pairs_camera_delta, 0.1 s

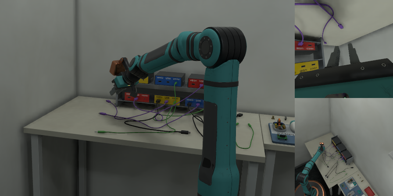R -151 -28 1794, -55 46 70, -73 14 -67, 25. Camera 565, 4 -97 -25

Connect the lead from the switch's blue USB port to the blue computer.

position x=-25 y=+24 z=+40 rotation rx=+0.1 ry=-5.6 rz=-1.5
